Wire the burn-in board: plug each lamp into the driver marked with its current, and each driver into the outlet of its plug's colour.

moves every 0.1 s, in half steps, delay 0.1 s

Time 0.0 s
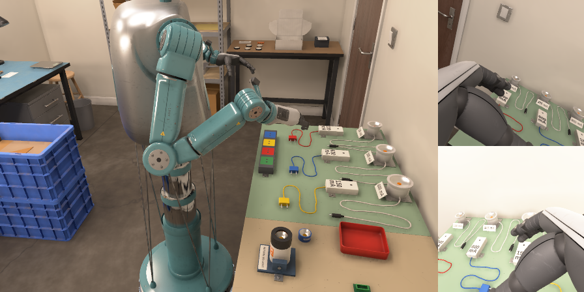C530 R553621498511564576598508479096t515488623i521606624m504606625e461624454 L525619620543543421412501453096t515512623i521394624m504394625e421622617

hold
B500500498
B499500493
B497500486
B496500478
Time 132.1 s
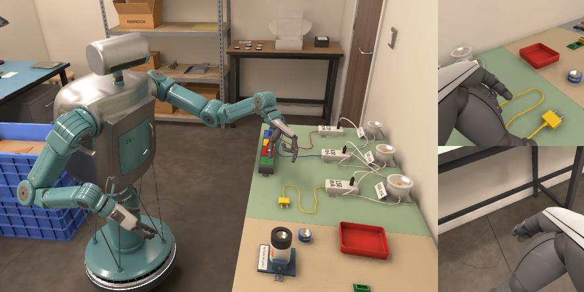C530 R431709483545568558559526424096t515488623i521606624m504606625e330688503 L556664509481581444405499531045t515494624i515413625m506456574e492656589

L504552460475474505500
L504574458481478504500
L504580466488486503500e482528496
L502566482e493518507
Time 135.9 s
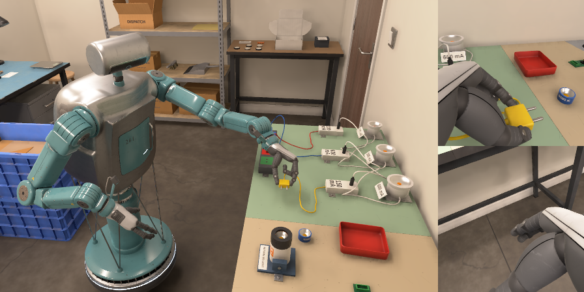C530 R431709483545568558559526424096t515488623i521606624m504606625e330688503 L555669492486573433402500520018t515478624i517433625m506455563e493649586

L500414536521522494500t503472492i503527490
L500430540525526493500
L500444540525528493500
L500454542525530491500
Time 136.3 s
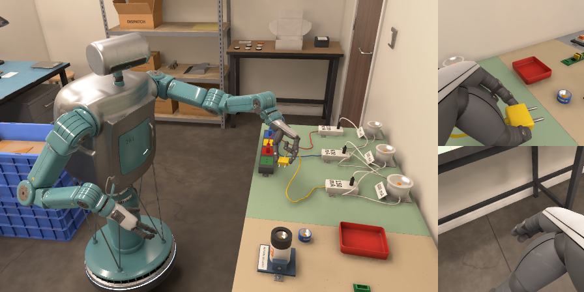C530 R431709483545568558559526424096t515488623i521606624m504606625e330688503 L555654500480583448407501537018t515478624i519433626m506455562e497637587

L499460544525528489500
L499466548526528487500
L499470550524528486500t505472491
L498474552522528486500
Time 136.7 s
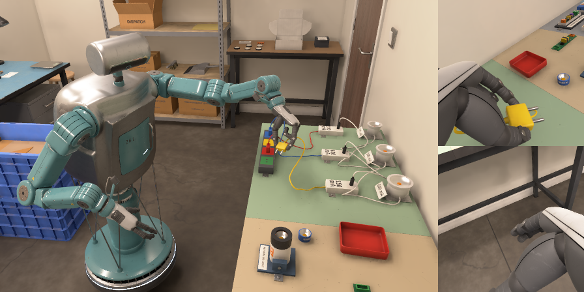C530 R431709483545568558559526424096t515488623i521606624m504606625e330688503 L555647511479592468417501555018t514478624i519433626m506455562e498629589

L496478556522528484500
L496482558522528482500
L496484560520528482500t506472491
L496486560520528482500
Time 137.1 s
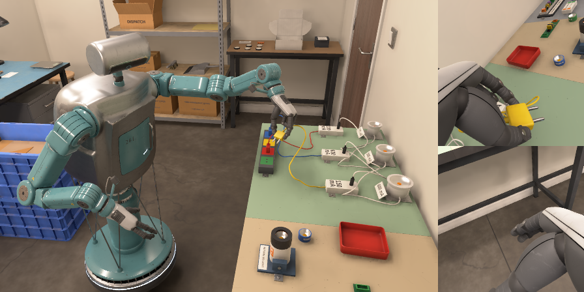C530 R431709483545568558559526424096t515488623i521606624m504606625e330688503 L554643523487598486429501571018t516477624i519433626m506455562e501627596

L495490562518528480500
L495494562516528480500
L495498564516528480500
L495498564516526480500
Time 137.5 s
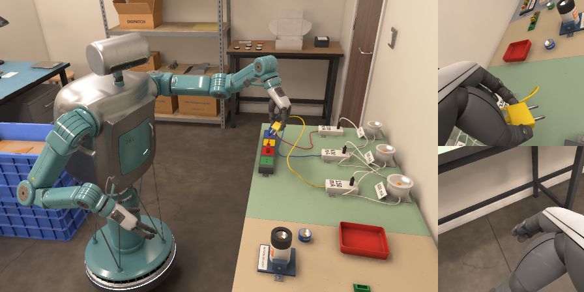C530 R431709483545568558559526424096t515488623i521606624m504606625e330688503 L554641537500600499445501584018t518477624i519433626m506455562e503629606

L493500564514526477500i501528489
L493504564512528477500
L493506564510528477500
L495508562510528477500t504473492i496529488
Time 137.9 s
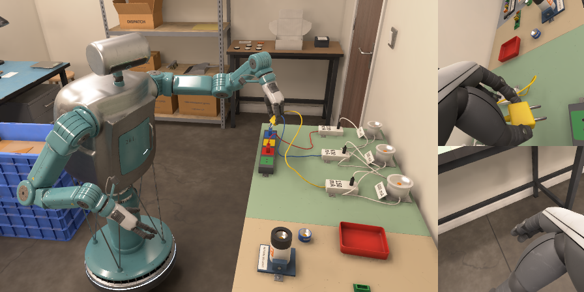C530 R431709483545568558559526424096t515488623i521606624m504606625e330688503 L554642551518598506463501593018t516477624i525434626m506455562e504634619

L494510560509528475500t506473492
L494514558507528475500t508472491i494529487
L494518558507528475500i490529486
L494522554505528474500t510472491i493530486
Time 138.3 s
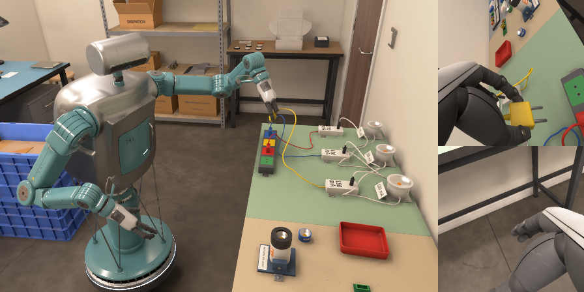C530 R431709483545568558559526424096t515488623i521606624m504606625e330688503 L553644563538592506482501598018t520478624i517434626m506455562e502640633

L495524552503528474500t505472491i503526490
L495528548503528474500
L495532546501528474500t498472491
L497542544499528474500
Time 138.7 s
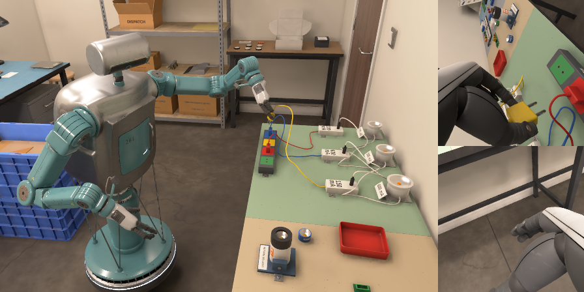C530 R431709483545568558559526424096t515488623i521606624m504606625e330688503 L553650572555583498503501600018t525478624i517434625m506455562e496646648

L497558546499526476500e451522579
L498576542498522480500t497472492
L498592536497514488500
L499592524499506494500
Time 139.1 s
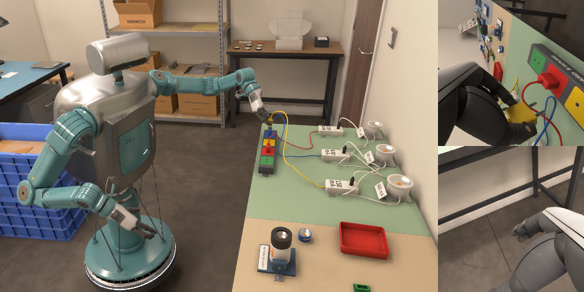C530 R431709483545568558559526424096t515488623i521606624m504606625e330688503 L553664581566574487518501598018t523478624i517434625m506455562e486651662

L499574512
L500544504
L500520500
hold
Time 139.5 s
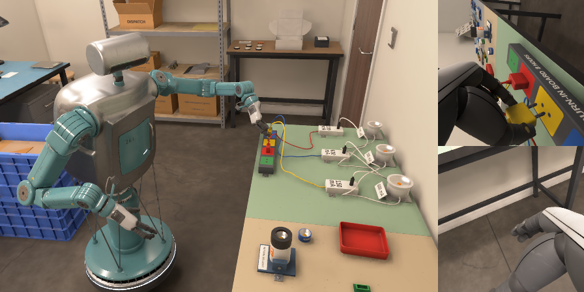C530 R431709483545568558559526424096t515488623i521606624m504606625e330688503 L553675582566574487519501598019t522478625i517434625m506455562e483653665

Lt498472491i502526490
hold
hold
hold
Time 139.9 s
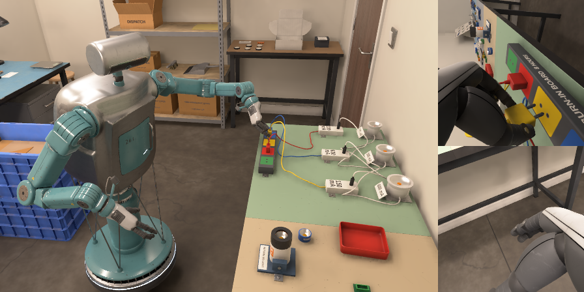C530 R431709483545568558559526424096t515488623i521606624m504606625e330688503 L553675582566574487519501598018t520478624i515434625m506455562e483653665

hold
L498500498505502494500t498472491m500500501
L498500496509504491500
L498502496511504489500
L498502496511504487500
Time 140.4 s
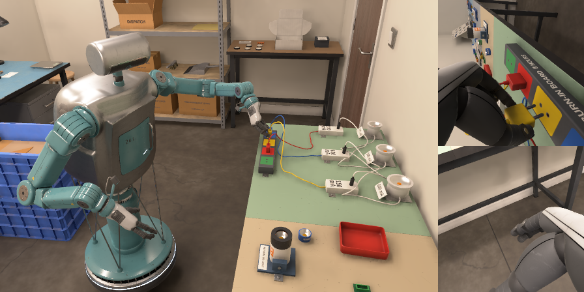C530 R431709483545568558559526424096t515488623i521606624m504606625e330688503 L553675582569571489520496598018t519478624i515434625m506455563e484653664

L498502496511504487500
L498502496509504489500
hold
L500500498502502498500
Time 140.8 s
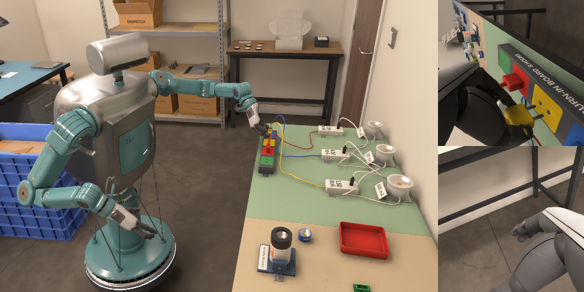C530 R431709483545568558559526424096t515488623i521606624m504606625e330688503 L553675581575566492522487597018t518478624i515434625m506455563e484654664

Lt499472492i505527490
hold
hold
L500500502
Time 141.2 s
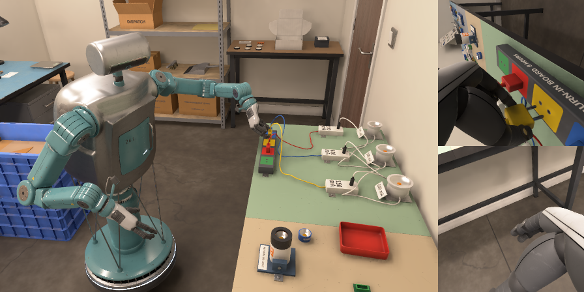C530 R431709483545568558559526424096t515488623i521606624m504606625e330688503 L553675581575566492523486596019t516478624i517433626m506455563e484654663

L500504502494498503500
L500508504489496505500
L500510504
L500510502t504472491
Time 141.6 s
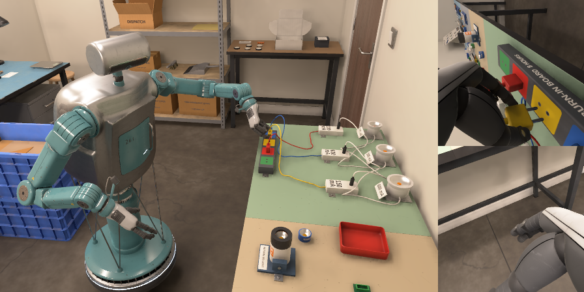C530 R431709483545568558559526424096t515488623i521606624m504606625e330688503 L553676581573567490522491597019t514478624i517434626m506455563e483654665

L500510500498500500500
L500510500
L500510500498500502500t505472492
L500510500498500502500t507467489i504532486
